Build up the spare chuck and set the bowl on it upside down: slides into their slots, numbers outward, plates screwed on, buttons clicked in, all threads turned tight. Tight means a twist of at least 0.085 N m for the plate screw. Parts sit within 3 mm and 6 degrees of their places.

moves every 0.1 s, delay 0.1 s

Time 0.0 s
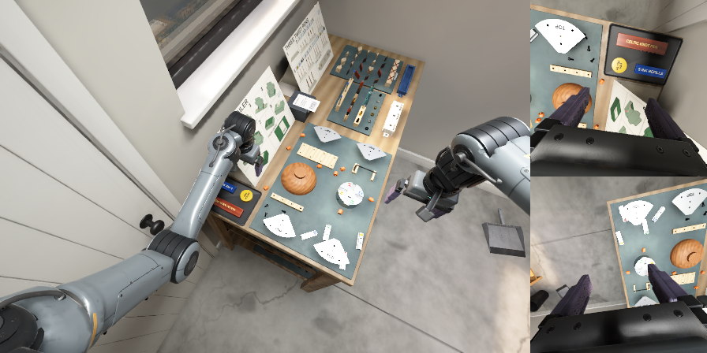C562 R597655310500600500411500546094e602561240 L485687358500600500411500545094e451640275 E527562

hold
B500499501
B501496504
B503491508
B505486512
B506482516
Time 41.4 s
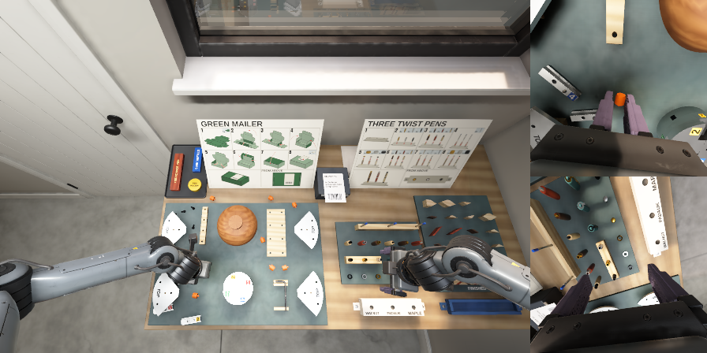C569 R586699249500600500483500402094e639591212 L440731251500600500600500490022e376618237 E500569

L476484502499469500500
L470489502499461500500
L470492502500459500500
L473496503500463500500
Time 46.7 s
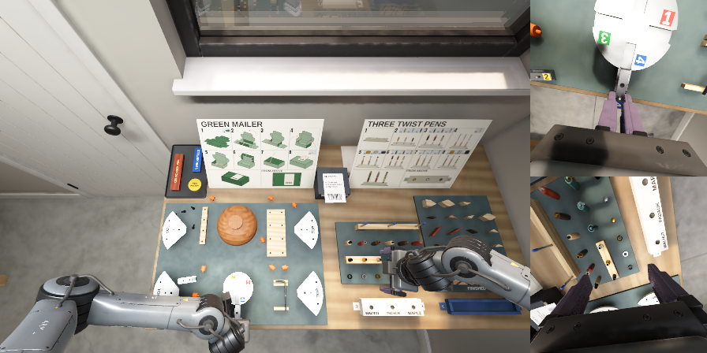C569 R586700249500600500483500402094e639591212 L474727210500600501600500502012e397638232 E500569

L500503500
L500503501
hold
L500502502
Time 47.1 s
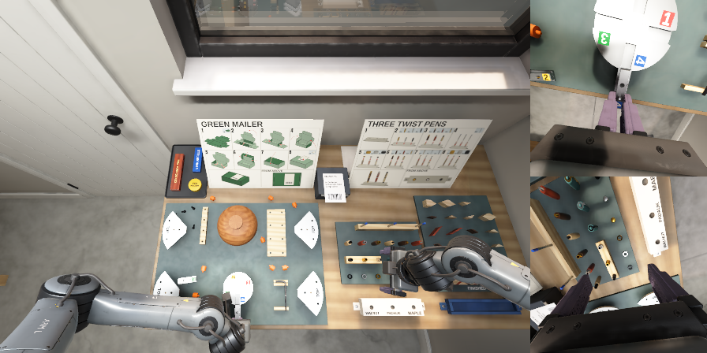C569 R586700249500600500483500402094e639591212 L474727210500600502600500502012e398638233 E500569

L500501503
hold
hold
hold
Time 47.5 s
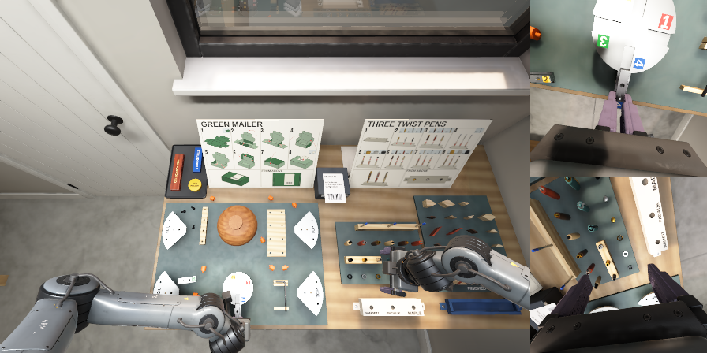C569 R586700249500600500483500402094e639591212 L474727211500600501600500502012e398638233 E500569

L500501505
L500500511
L500500516
L500500516
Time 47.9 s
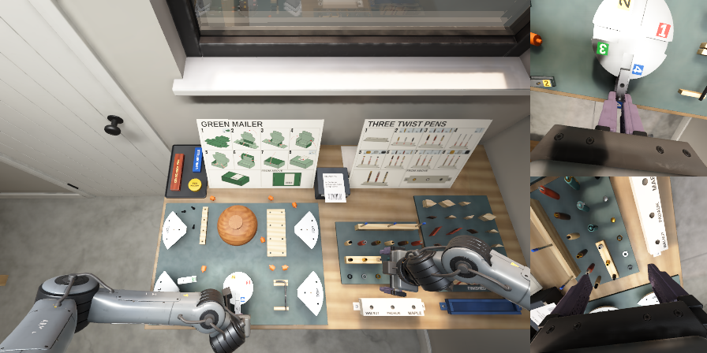C569 R586700249500600500483500402094e639591212 L474727215500600501600500502012e397637233 E500569

L500500511
L500500507
hold
hold
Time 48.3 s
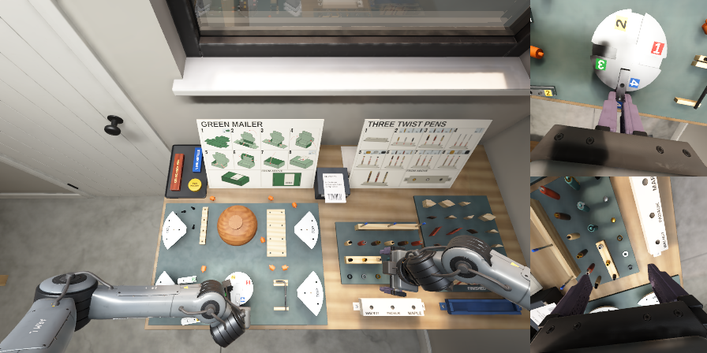C569 R586700249500600500483500402094e639591212 L474727218500600501600500502012e397637233 E500569

hold
L500500501500500500512
hold
hold
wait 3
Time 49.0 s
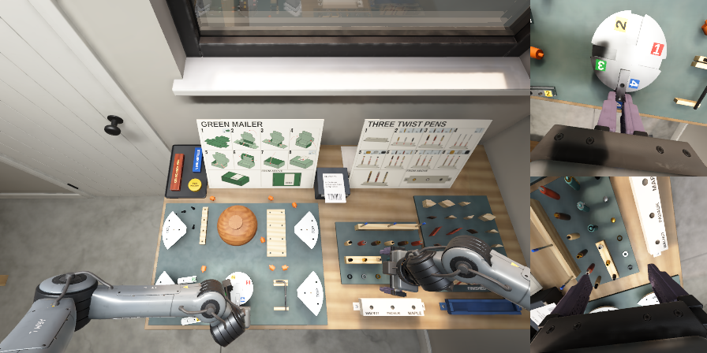C569 R586700249500600500483500402094e639591212 L474727219500600501600500502024e397637233 E500569

L500497499
L500490499
L497485499500496500500
L491484498500488500500e489499488
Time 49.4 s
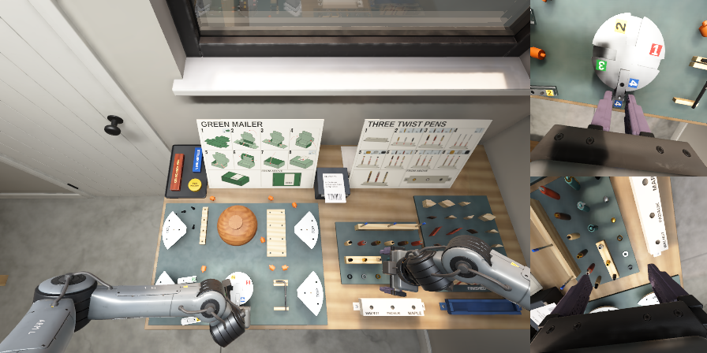C569 R586700249500600500483500402094e639591212 L474724218500600501600500502024e396637231 E500569

L484489497500477500503
L477497496500467500500
L473503493499461500500
L471505494500459500500
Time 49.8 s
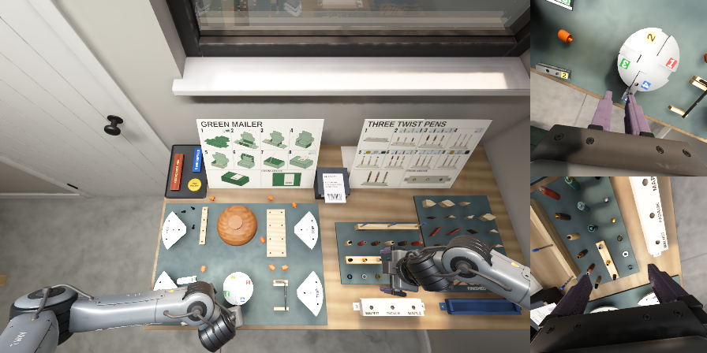C569 R586699249500600500483500402094e639591212 L465720217500600501591500541026e385633223 E500569

L471505494500458500500
L470505494500457500500
L471506494500457500500
L471506494500457500500
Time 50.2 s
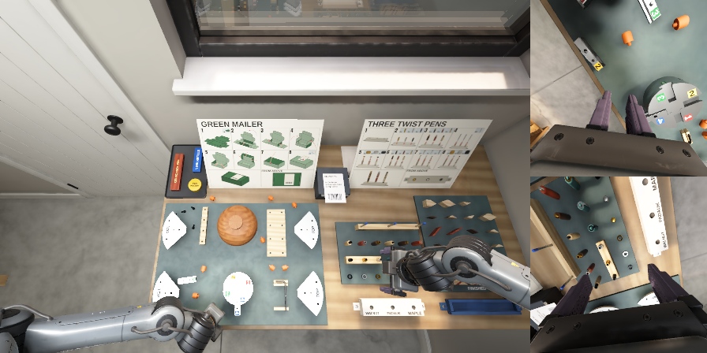C569 R586699249500600500483500402094e639591212 L453723214499600500548500588027e373625214 E500569

L473505495500460500500
L475504495500464500500e485484487
L481506497500473500500
L490509498500486500500
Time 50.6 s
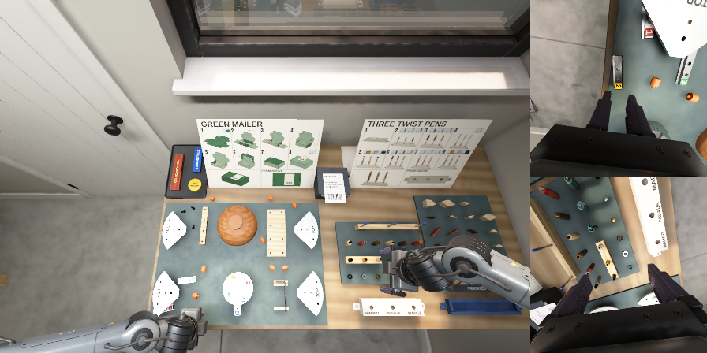C569 R586700249500600500483500402094e639591212 L441725211499600499491501600027e367618208 E500569

L497509499500495500500
hold
L500501500
hold
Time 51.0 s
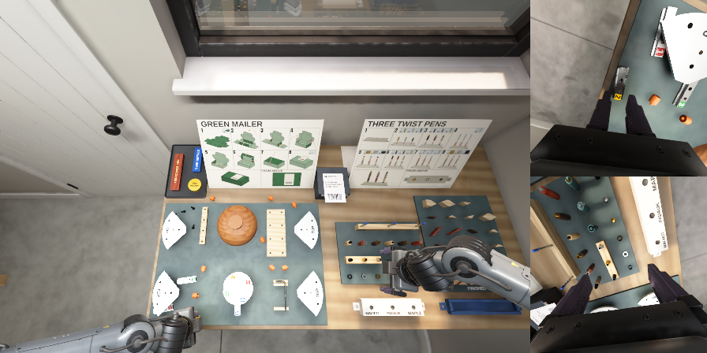C569 R586699249500600500483500402094e639591212 L439728211499600499483500599027e367619207 E500569

hold
L501504500501500499500
L501509500
L501514500
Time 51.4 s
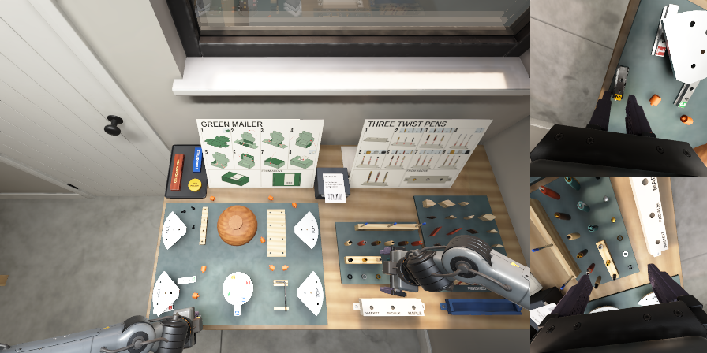C569 R586699249500600500483500402094e639591212 L440730211500600500483500599027e368620207 E500569

L500515500
L500512499
L500508499500500500473
hold
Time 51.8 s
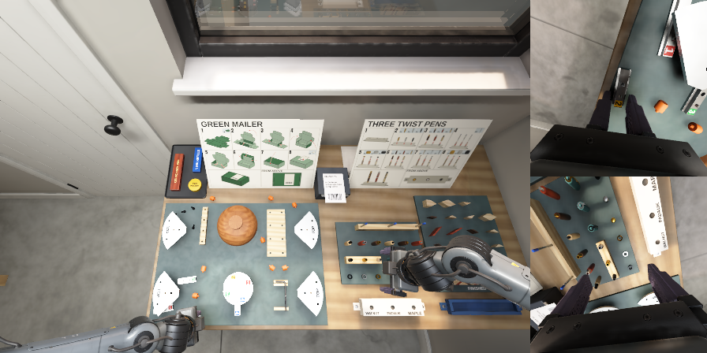C569 R586699249500600500483500402094e639591212 L440735211500600500483500599027e370622207 E500569

hold
hold
hold
hold
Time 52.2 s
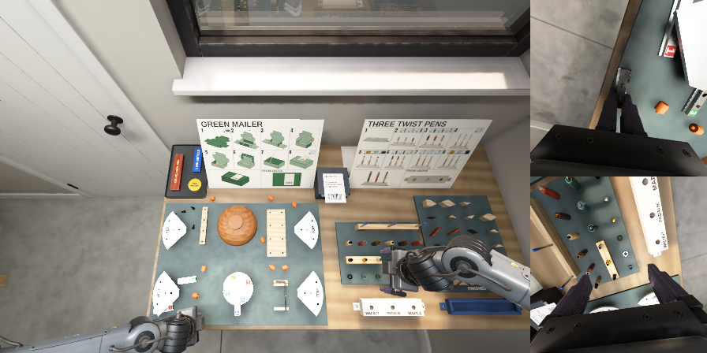C569 R586699249500600500483500402094e639591212 L440735211500600500483500599012e370622207 E500569

L500499500
L500494500
L500485502500499500500
L504475507500495500500
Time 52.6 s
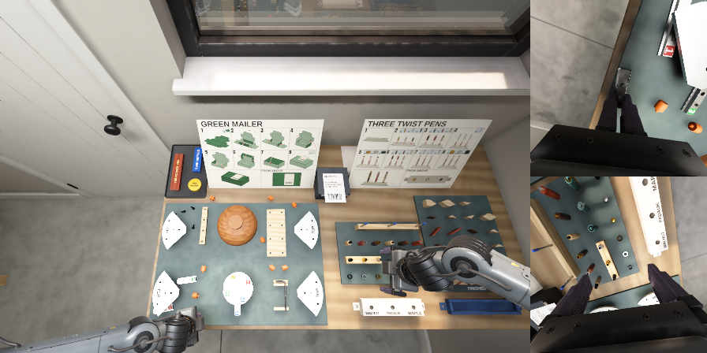C569 R586699249500600500483500402094e639591212 L440732211500600500482500598012e369621207 E500569

L510469515500489500500
L520474529500478500500
L527483543500468500500
L532491550499462500500e539540495
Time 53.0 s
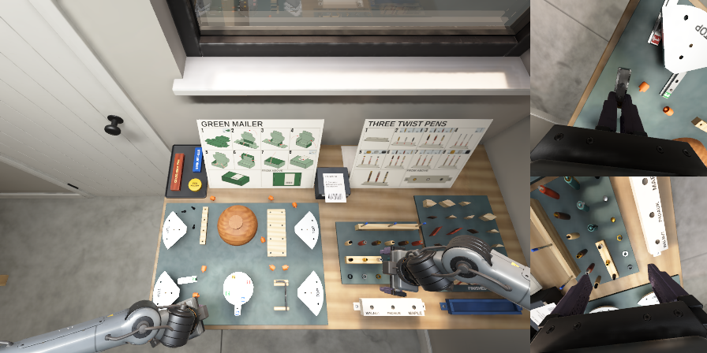C569 R586699249500600500483500402094e639591212 L448721224501600501453500588012e372624206 E500569

L533497552499459501500
L534500552500459501500
L534500551500459500500
L533499551500460500500
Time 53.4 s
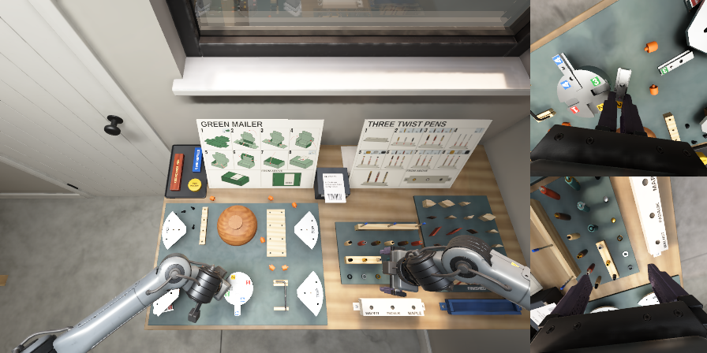C569 R586699249500600500483500402094e639591212 L462720246500600500410500544012e397643204 E500569

L531500548500463500500e567524503
L524506537500472501500e543513508
L515512522500481501500
L506514509501491500500
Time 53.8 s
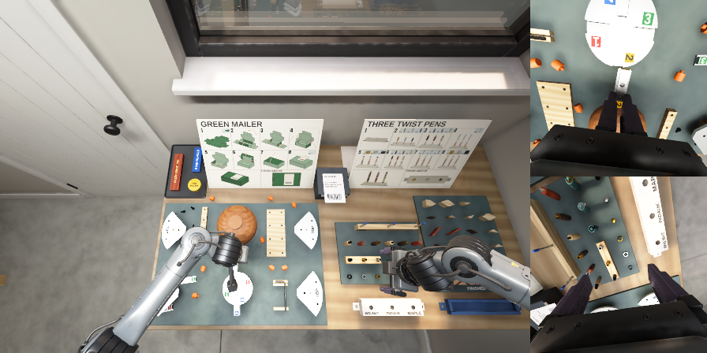C569 R586699249500600500483500402094e639591212 L473723262499600500400499502012e417650207 E500569

L501513499
L499508496500500500500
L500502498500500500500
hold
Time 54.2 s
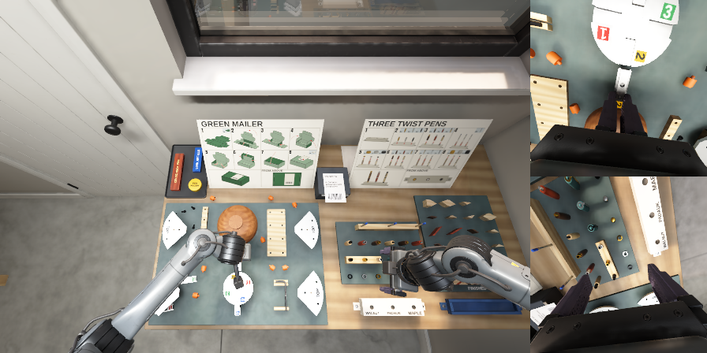C569 R586699249500600500483500402094e639591212 L473727262500600500400500499012e413649209 E500569

hold
L500500498
L500500497500501500500
L500499497
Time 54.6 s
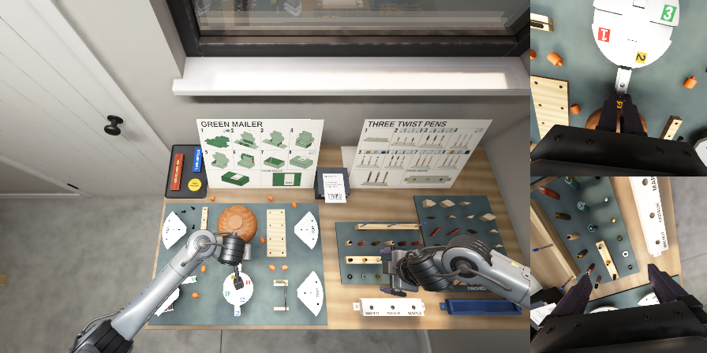C569 R586699249500600500483500402094e639591212 L473727261500600500400500500012e413649209 E500569

L501499498
L501500498
L500501499
L500503499
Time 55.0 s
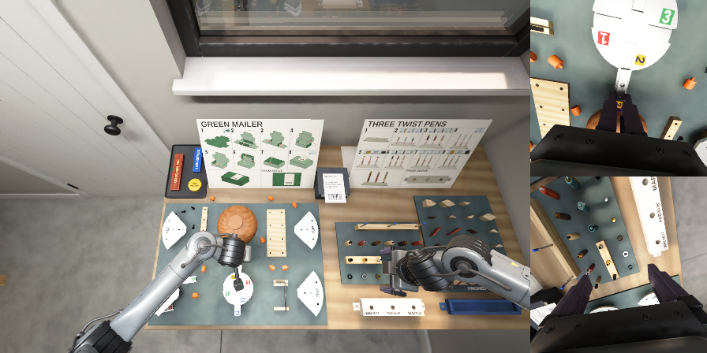C569 R586699249500600500483500402094e639591212 L473727260500600500400500500012e412649209 E500569

L500503499
hold
L500502498
L500502497
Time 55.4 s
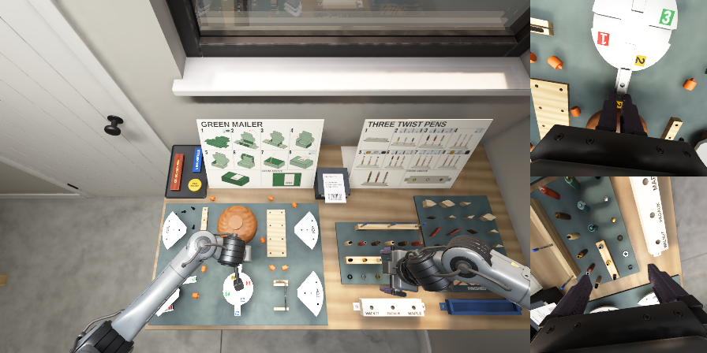C569 R586700249500600500483500402094e639591212 L473727260500600500400500500012e413649209 E500569

L500501497
L500501497500500500500
hold
hold
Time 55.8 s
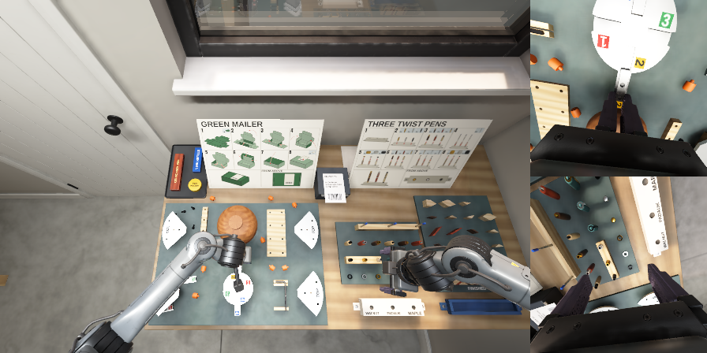C569 R586699249500600500483500402094e639591212 L473727260500600499400500500012e413649208 E500569

L499501494
L499500488
L500500484
L500500485
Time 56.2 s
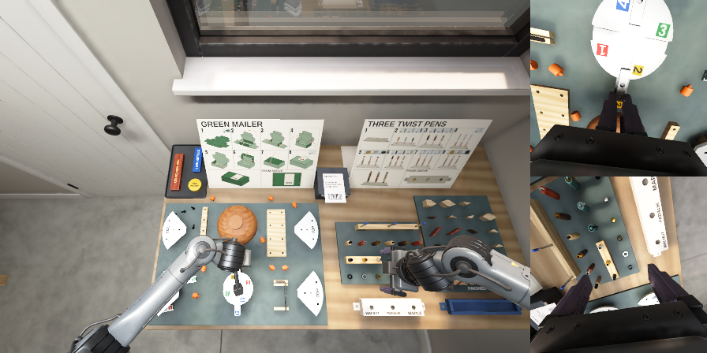C569 R586699249500600500483500402094e639591212 L473727255500600500400500500012e411649206 E500569

L500500489
L500500493
L499500497
hold
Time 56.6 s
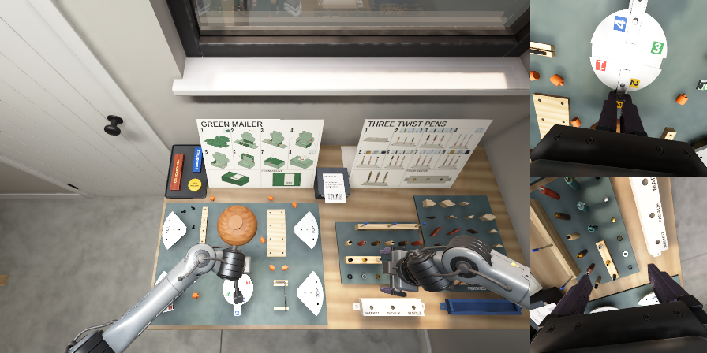C569 R586699249500600500483500402094e639591212 L473727252500600500400500500012e409648204 E500569

hold
L500501498500500500512
hold
hold
hold
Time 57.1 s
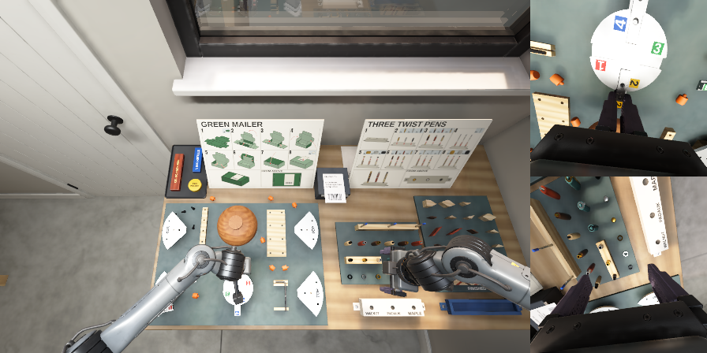C569 R586699249500600500483500402094e639591212 L473727252500600501400500500012e408648204 E500569

hold
L500500500
L500498501
L500492500
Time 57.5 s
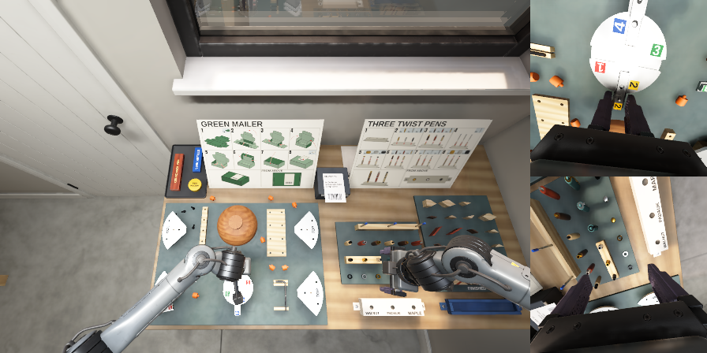C569 R586699249500600500483500402094e639591212 L473727252500600500400500500024e408648204 E500569

L498487500
L488485498500501500500
L475487494500503500503e495497482
L462496490500507500500e473490489
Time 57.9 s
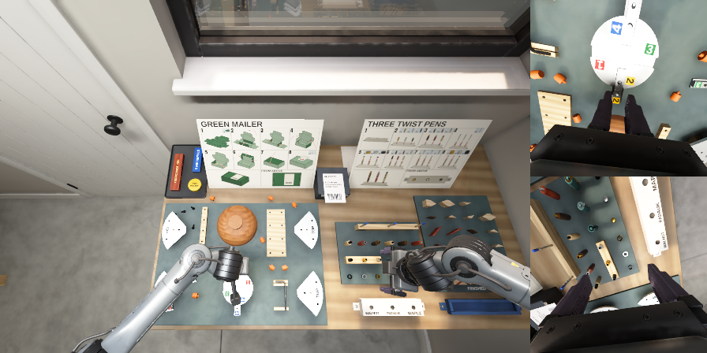C569 R586699249500600500483500402094e639591212 L470721251500600500400500501024e409648197 E500569

L453504489500513500500e452481499
L453506489500526500500e444474510
L459506490500538500500e447470517
L467505492500543500500e457471519
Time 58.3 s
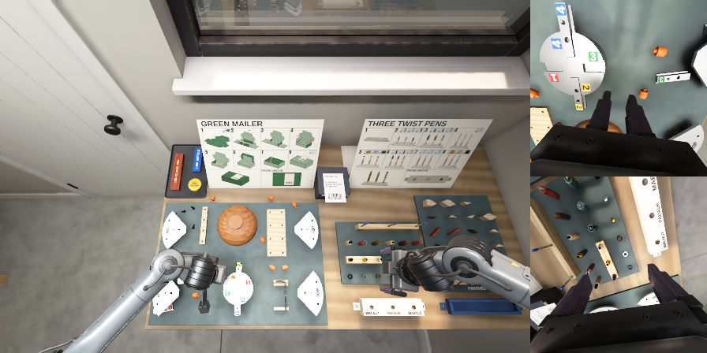C569 R586699249500600500483500402094e639591212 L451722246500600500405500531027e387637200 E500569

L474504493500544500500
L477504494500544500500
L478504494500544500500
L479503495500540500500
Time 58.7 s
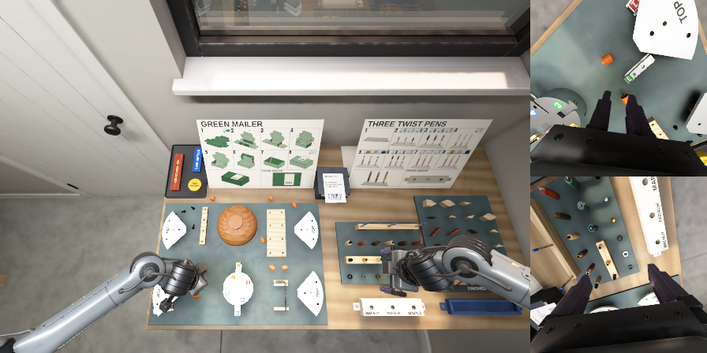C569 R586699249500600500483500402094e639591212 L439724243500600500445500583027e374627207 E500569

L483503496500534499500
L489507497500522499500
L495510499500511500500
L499507500
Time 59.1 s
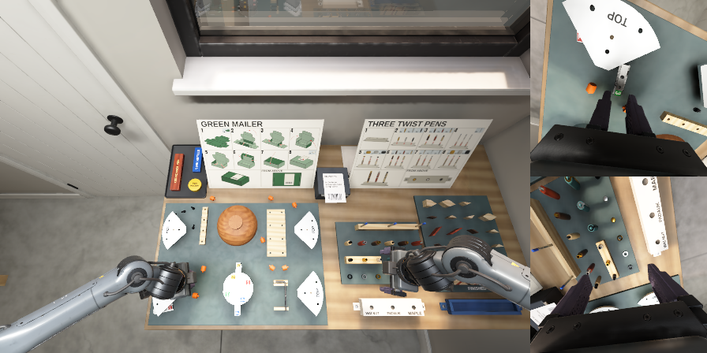C569 R586699249500600500483500402094e639591212 L432727242500600500485500599027e370622209 E500569

L500502500500501500500
hold
hold
L501504500
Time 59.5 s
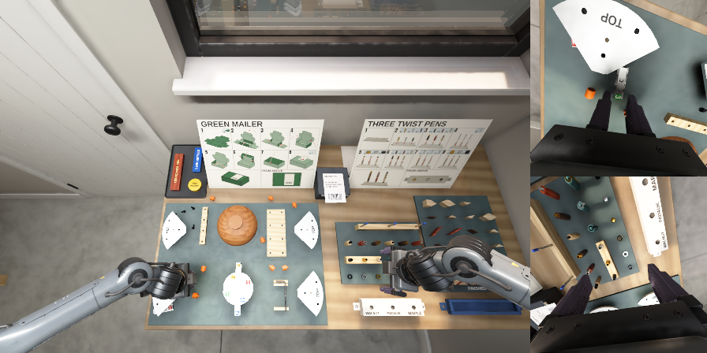C569 R586699249500600500483500402094e639591212 L432728242500600500487500599027e370622209 E500569

L501509500
L501514500
L500515500
L500512500
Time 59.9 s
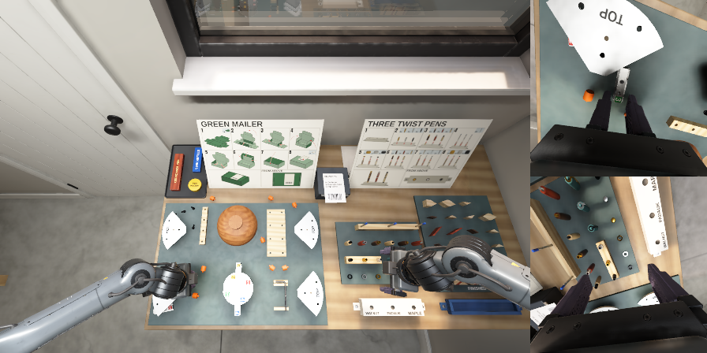C569 R586699249500600500483500402094e639591212 L432732242500600500487500599027e372625209 E500569

L500507500500500501473
L500503500
L500501500
hold
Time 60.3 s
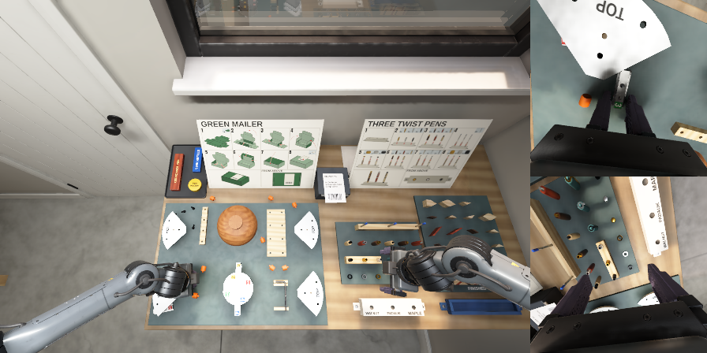C569 R586699249500600500483500402094e639591212 L432735242500600500487500599027e373626209 E500569

hold
hold
L501500500
L502499502
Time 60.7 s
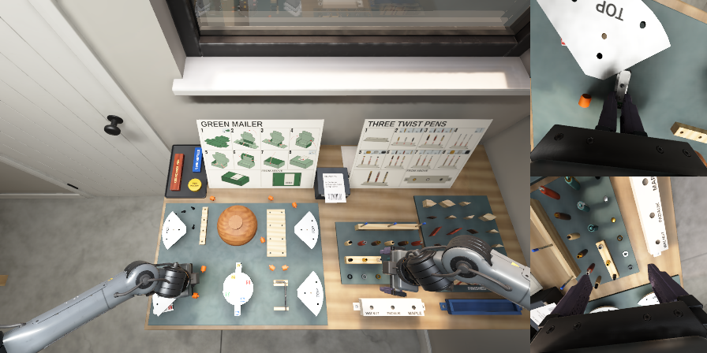C569 R586699249500600500483500402094e639591212 L432735242499600500487500599012e373626209 E500569

L504495505
L504484505
L502474502500498500500
L501474499500491500500
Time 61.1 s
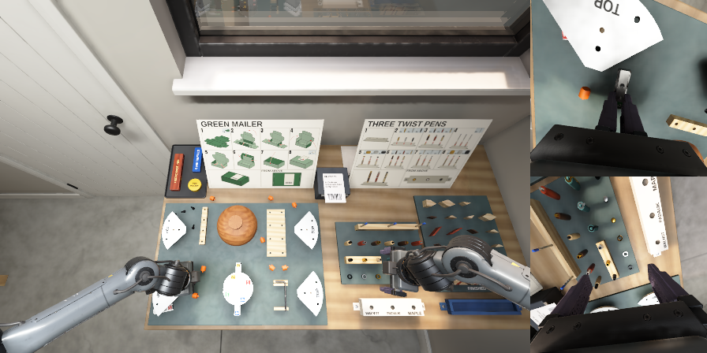C569 R586699249500600500483500402094e639591212 L434729243500600500485500599012e372624209 E500569

L502480498500481500500
L505489497500470500500
L505496496500461500500
L506499496500457500500
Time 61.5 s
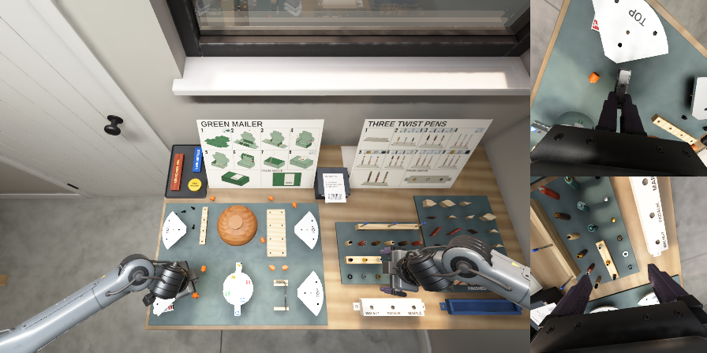C569 R586699249500600500483500402094e639591212 L435723242500600500446500584012e373625205 E500569

L505498496500456500500
L506498496500455500500
L506498495500455500500e510508482
L506498496500456500500
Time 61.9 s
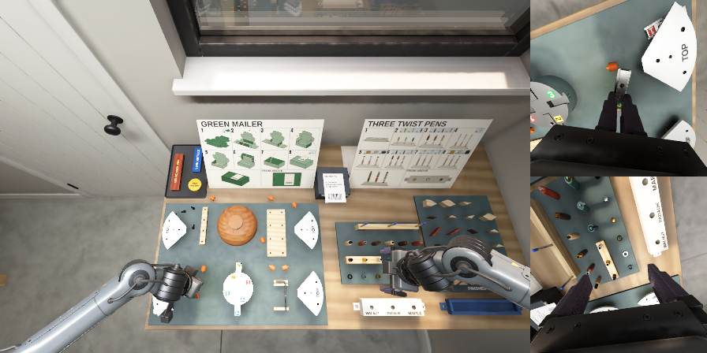C569 R586699249500600500483500402094e639591212 L438722240500600500405500531012e377629196 E500569

L505498497500456500500
L506499496500455500500
L506499495500455500500
L506498495500456500500
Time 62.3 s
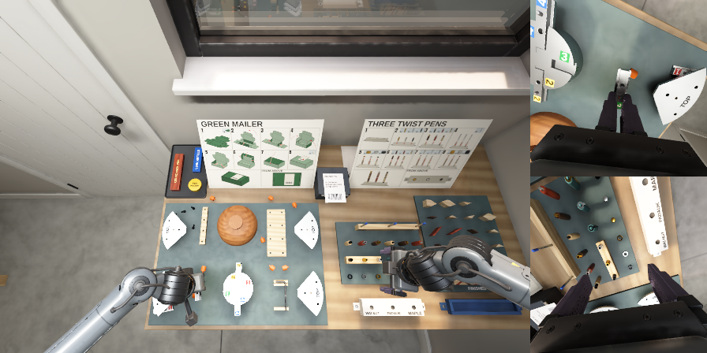C569 R586699249500600500483500402094e639591212 L440722238500600500407500464012e384633185 E500569

L506498496500456500500
L506498496500455500500e524504471
L506498496500456500500e523502473
L505498497500457500500e522501474
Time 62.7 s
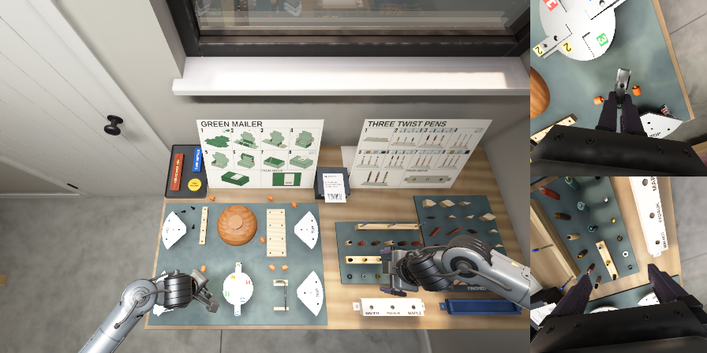C569 R586699249500600500483500402094e639591212 L443721236501600500450500414012e395635172 E500569

L505499496500459501500
L504504497500467501500
L504510499501478500500
L504513500501489500500e500500501
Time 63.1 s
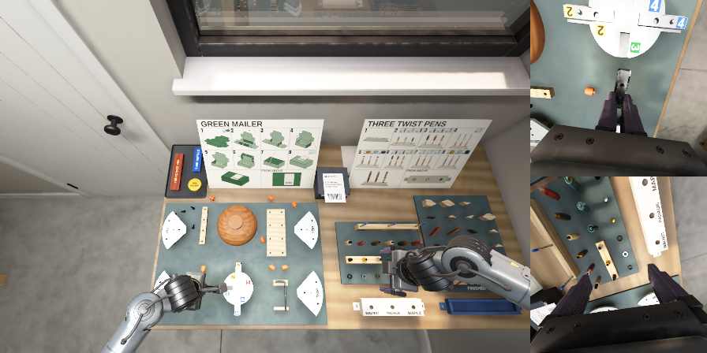C569 R586699249500600500483500402094e639591212 L445723235500600500498500400012e401635166 E500569

L505513500
L506508499
hold
hold
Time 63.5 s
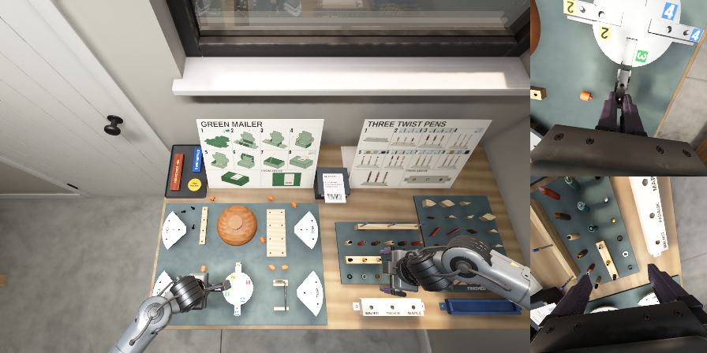C569 R586700249500600500483500402094e639591212 L446727235500600500501500400012e400636168 E500569

hold
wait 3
L500500501
hold
hold
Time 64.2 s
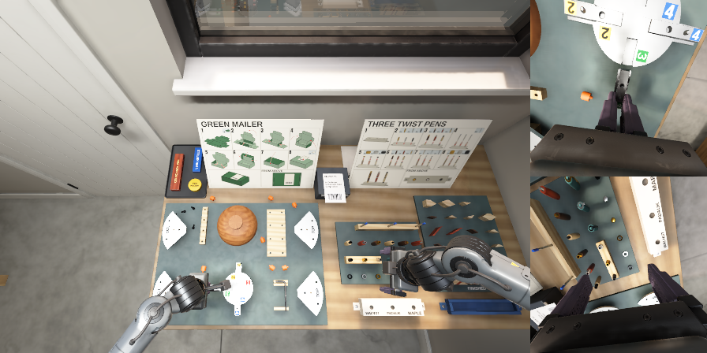C569 R586700249500600500483500402094e639591212 L447727235500600500500500400012e400636168 E500569

hold
L503499500
L505499499499499499500
L505499499
L503500499500500500500
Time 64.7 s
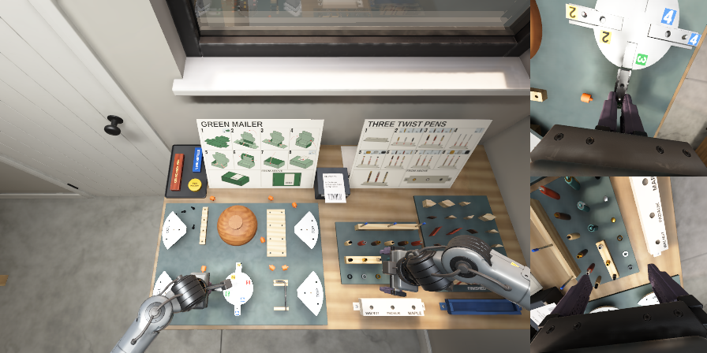C569 R586700249500600500483500402094e639591212 L448727235501600499501499400012e402637167 E500569

hold
L501501500
L501502500
L500503500
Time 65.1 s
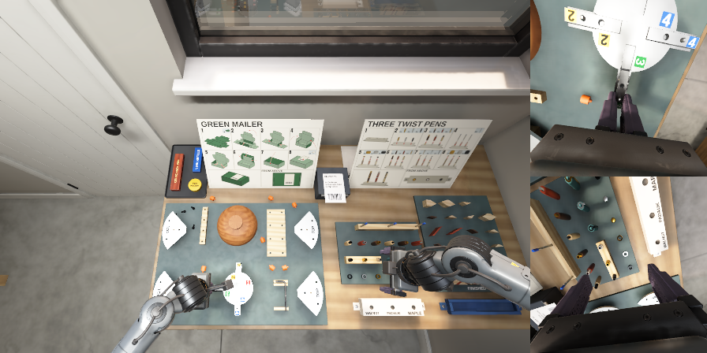C569 R586700249500600500483500402094e639591212 L448727235501600500501500400012e401636168 E500569

L501503500
hold
L502502500
L502501500
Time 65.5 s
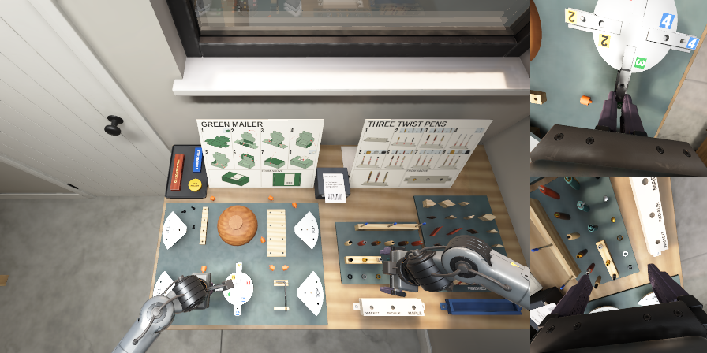C569 R586700249500600500483500402094e639591212 L449727235501600500501500400012e402637168 E500569

hold
hold
L505501500
L511500499
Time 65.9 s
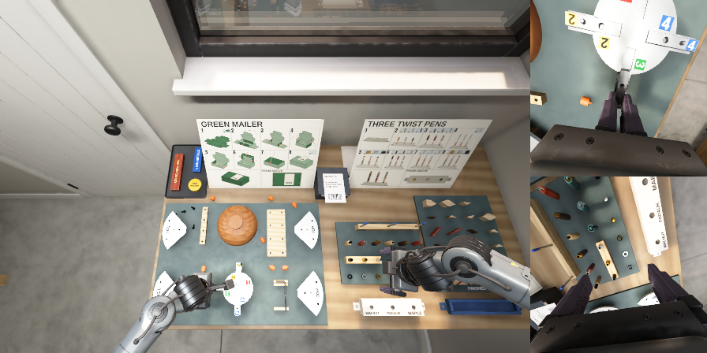C569 R586700249500600500483500402094e639591212 L450727235501600500501500400012e402637168 E500569

L516500500
L515500500
L511500500
L507500500
